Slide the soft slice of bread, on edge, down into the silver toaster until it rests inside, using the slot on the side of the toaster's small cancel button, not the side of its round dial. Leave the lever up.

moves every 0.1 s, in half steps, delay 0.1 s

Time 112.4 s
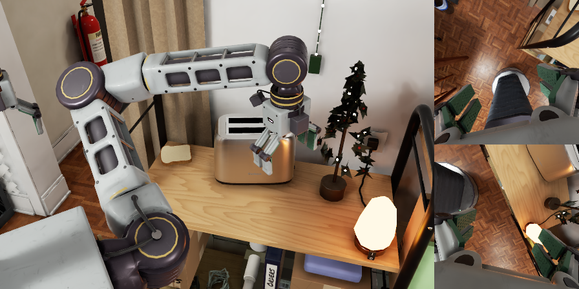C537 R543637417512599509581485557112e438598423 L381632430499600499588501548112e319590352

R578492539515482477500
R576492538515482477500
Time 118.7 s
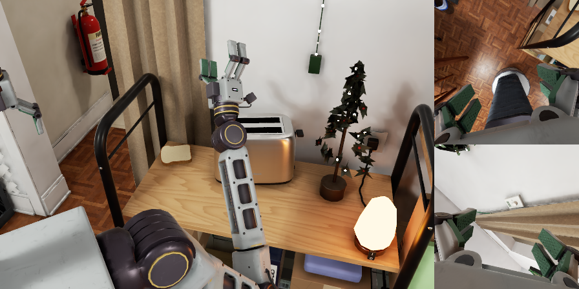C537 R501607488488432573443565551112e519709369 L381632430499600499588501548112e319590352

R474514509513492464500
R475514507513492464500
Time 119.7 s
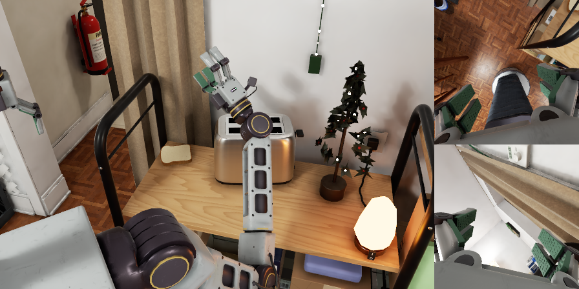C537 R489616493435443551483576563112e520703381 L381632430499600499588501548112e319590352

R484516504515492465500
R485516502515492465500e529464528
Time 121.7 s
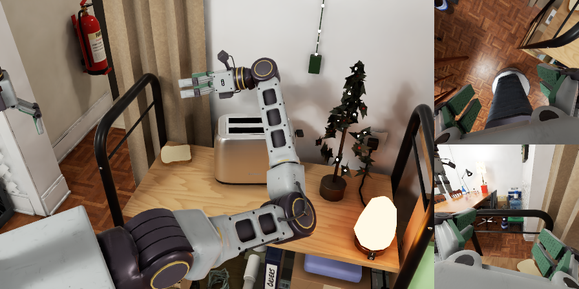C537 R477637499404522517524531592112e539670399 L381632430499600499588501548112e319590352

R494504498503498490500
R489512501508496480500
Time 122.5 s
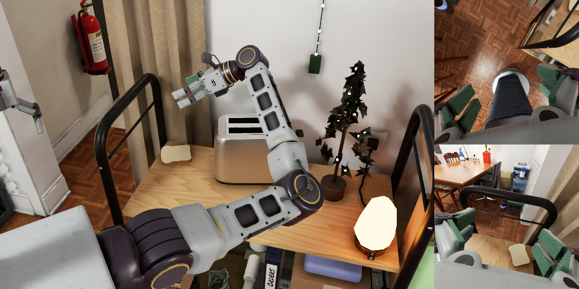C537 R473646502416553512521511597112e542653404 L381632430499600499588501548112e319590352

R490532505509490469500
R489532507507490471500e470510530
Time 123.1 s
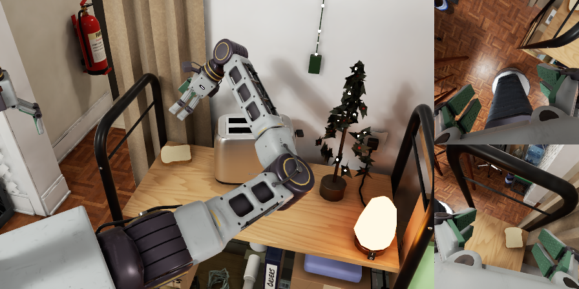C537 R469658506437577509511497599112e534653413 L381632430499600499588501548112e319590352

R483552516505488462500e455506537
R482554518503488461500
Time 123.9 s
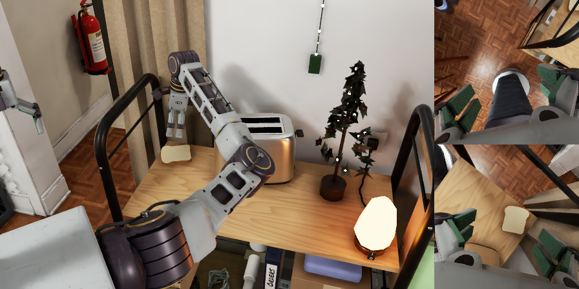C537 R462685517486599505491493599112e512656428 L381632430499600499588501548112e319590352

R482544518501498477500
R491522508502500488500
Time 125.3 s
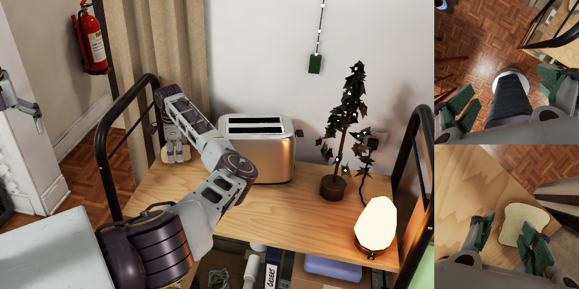C537 R460716519499600505487495599056e508665427 L381632430499600499588501548112e319590352

R499522496
hold
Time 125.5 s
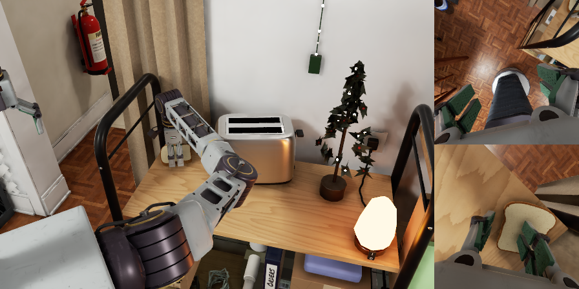C537 R460719519499600505487495599056e508666426 L381632430499600499588501548112e319590352

hold
R501500498
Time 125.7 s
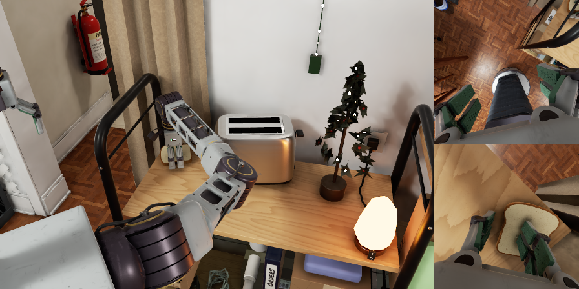C537 R460720519499600505487494599056e508666426 L381632430499600499588501548112e319590352

hold
hold
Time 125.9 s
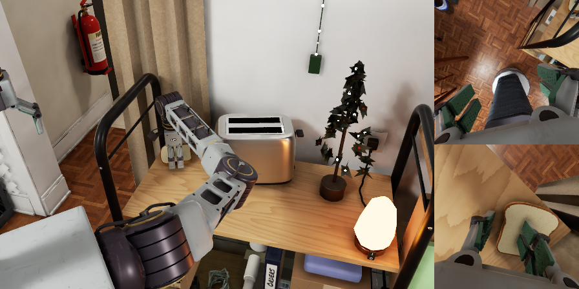C537 R460720519499600506487494599056e508666426 L381632430499600499588501548112e319590352

R497498482500504500500
R495498467500506500500
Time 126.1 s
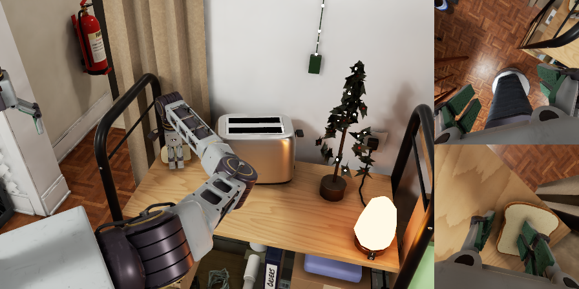C537 R460720519499600506487494599056e509666426 L381632430499600499588501548112e319590352

R492498451498508499500e527498487
R491498441498512499500e532498483
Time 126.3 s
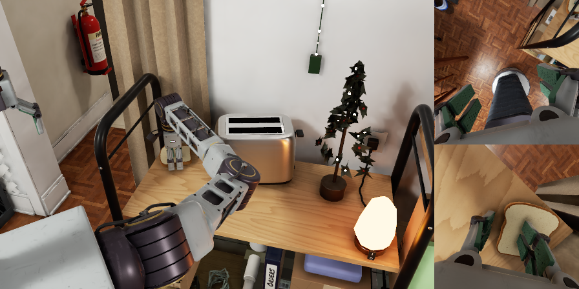C537 R460720515499600506490494599057e513666424 L381632430499600499588501548112e319590352

R489498434498512499500
R488498431498512499500
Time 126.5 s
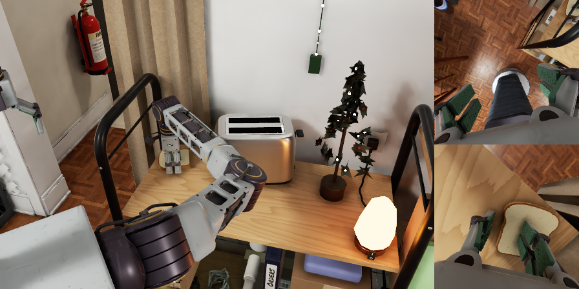C537 R458720507500600506495494600057e517666421 L381632430499600499588501548112e319590352

R488498431498514499500
R489498432498514501500
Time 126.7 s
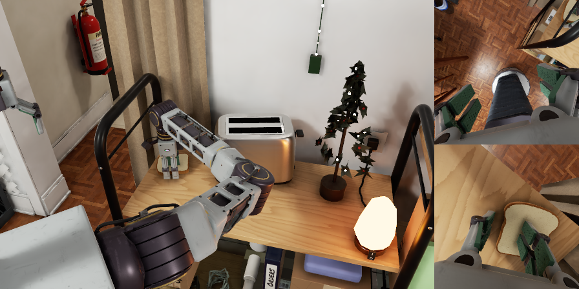C537 R457720502500600507499493600056e521666419 L381632430499600499588501548112e319590352

R489498432498512501500
R489498432498512499500
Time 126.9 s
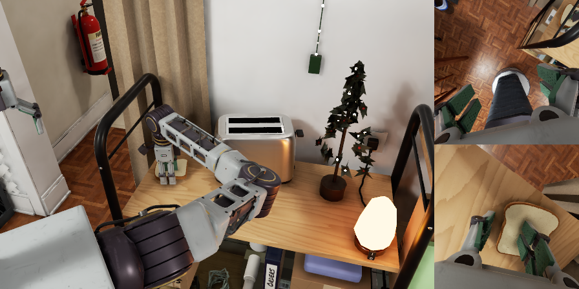C537 R456720495500600507504493600056e525665416 L381632430499600499588501548112e319590352

R488498431498514499500
R489498432496514501500
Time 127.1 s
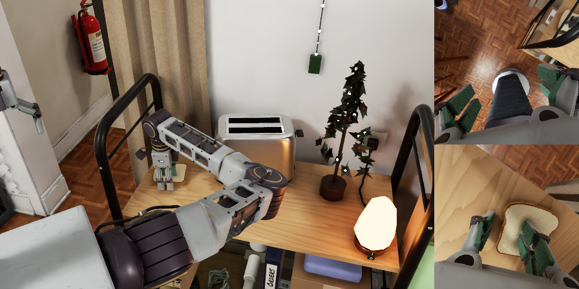C537 R455720488501600507508493599057e528664414 L381632430499600499588501548112e319590352

R489498432496512501500
R489498432498512499500
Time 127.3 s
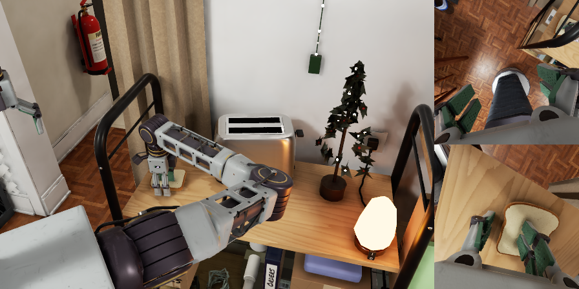C537 R454720482501600506513494599056e531663413 L381632430499600499588501548112e319590352

R488498431498514499500
R487498433498514499500
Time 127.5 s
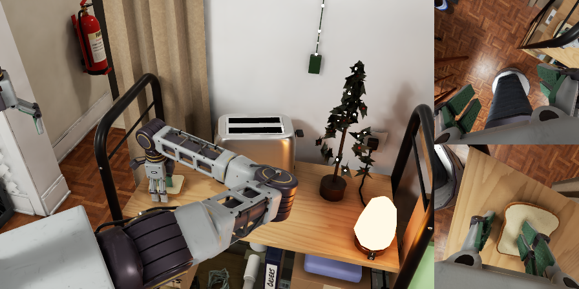C537 R452720475501600506518494598056e533661411 L381632430499600499588501548112e319590352

R489498434498512499500
R488498436498512501500
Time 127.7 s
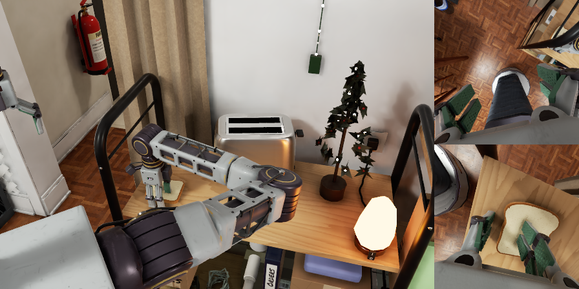C537 R451720468502600506523494597056e535660410 L381632430499600499588501548112e319590352

R491498447498510501500
R493496460498508499500
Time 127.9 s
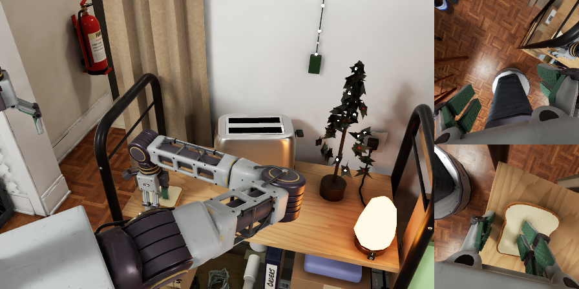C537 R450720462501600506527494596056e537659408 L381632430499600499588501548112e319590352

R496498478
hold
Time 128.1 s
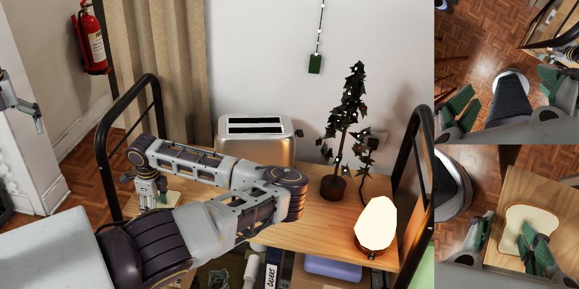C537 R449720458502600506529494596056e537659408 L381632430499600499588501548112e319590352

hold
hold
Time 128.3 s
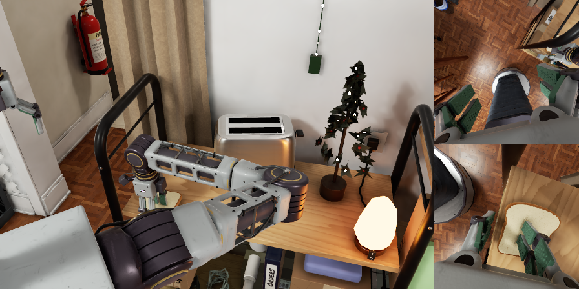C537 R449720458502600505529494596056e537659408 L381632430499600499588501548112e319590352

R496496484502500499500
R494496471509498499500
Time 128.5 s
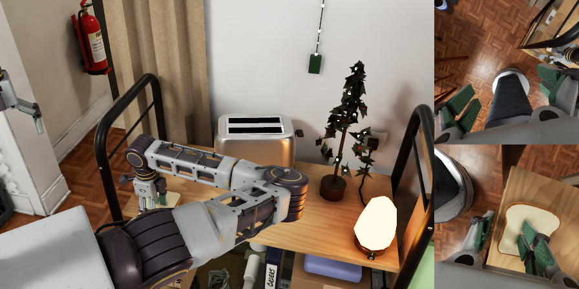C537 R449720458502600506529494595056e537659408 L381632430499600499588501548112e319590352

R493502469520498496500
R493506475530500490500
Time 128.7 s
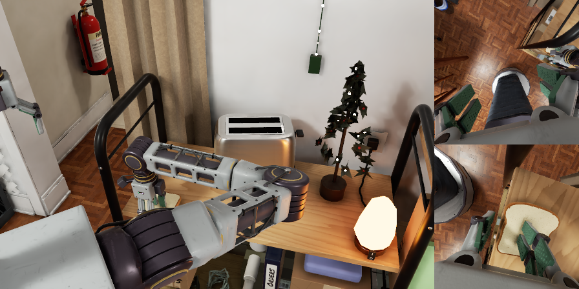C537 R448720454504599513528487595056e538657407 L381632430499600499588501548112e319590352

R492508477535500488500
R494508479537500488500
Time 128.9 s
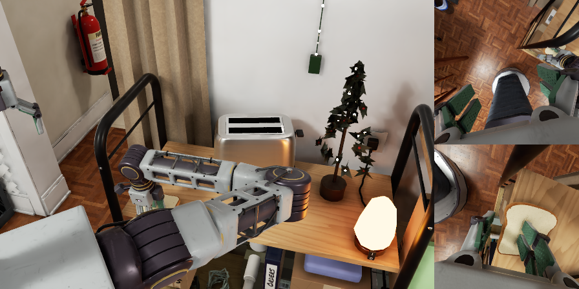C537 R448721453507597522528477593056e538658407 L381632430499600499588501548112e319590352

R496508480539500489500
R496508480537500488495
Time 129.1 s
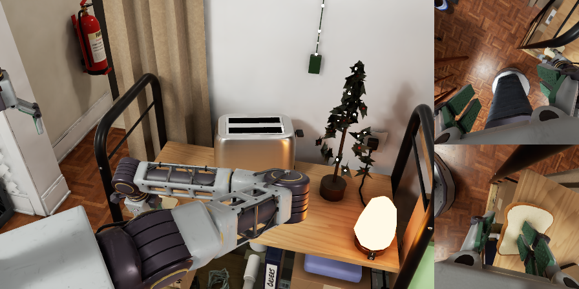C537 R447722451511593535527463589056e538660406 L381632430499600499588501548112e319590352

R495508482537500488500
R494506486536498490490
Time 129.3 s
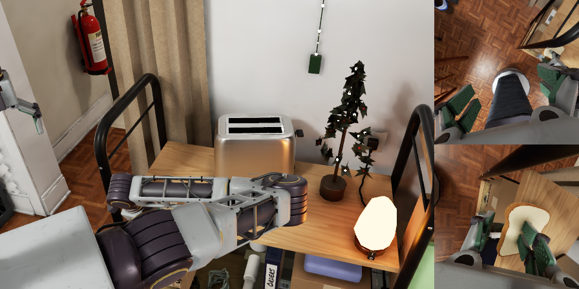C537 R447723449515587547525450583052e536664406 L381632430499600499588501548112e319590352

R496506486537498488500
R498504487537500488494
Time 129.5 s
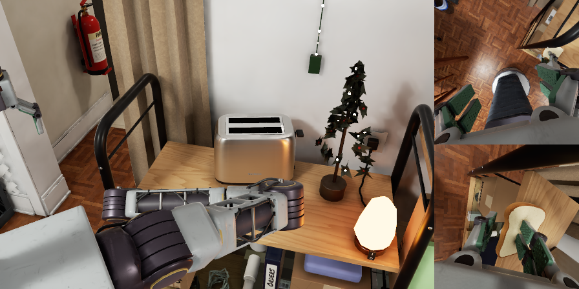C537 R446724448517579559522439576046e535668405 L381632430499600499588501548112e319590352

R497502491539500489500
R498502493537500488496
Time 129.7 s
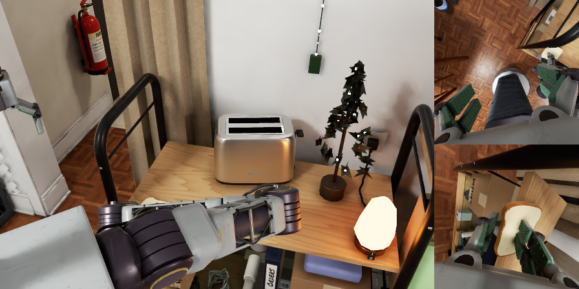C537 R446724447521569569520428567040e533672405 L381632430499600499588501548112e319590352

R499502496533500489500
R502500501528500492490
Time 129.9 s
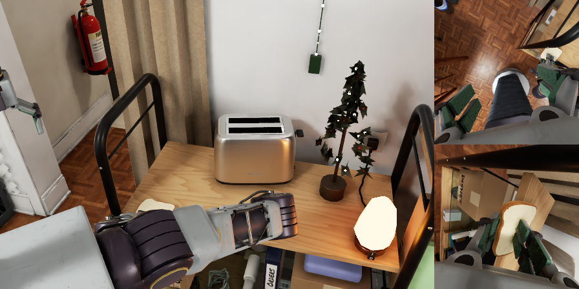C537 R446725446523559577517419557036e531676404 L381632430499600499588501548112e319590352

R501494504518500495490
R501488504507500498490
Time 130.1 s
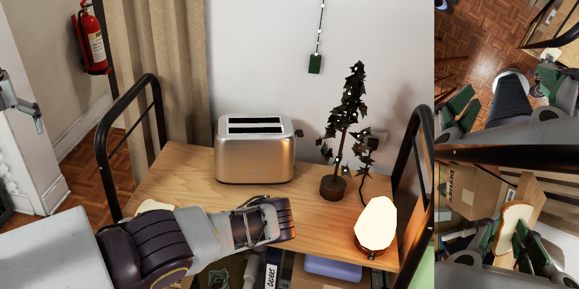C537 R446725447524551583515414549026e530677404 L381632430499600499588501548112e319590352

R503484505501500498490
R503484505500500500490
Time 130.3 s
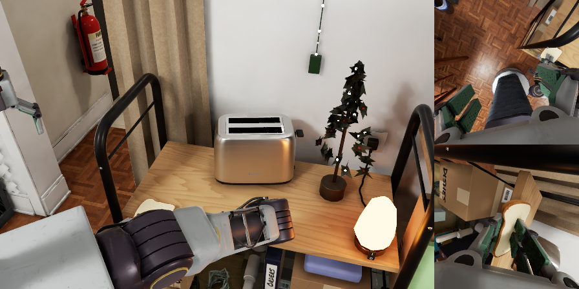C537 R446724447525550583514413548021e530677404 L381632430499600499588501548112e319590352

R501486502500500500492
R499490502
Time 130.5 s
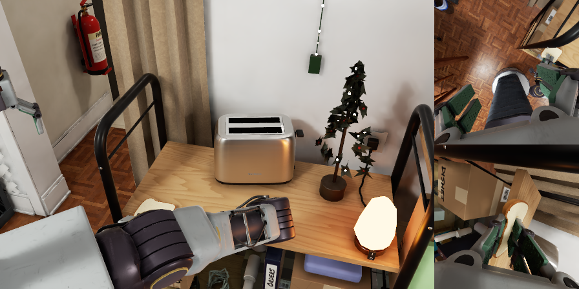C537 R446722448525550583514413548014e531676404 L381632430499600499588501548112e319590352

R500492500
hold
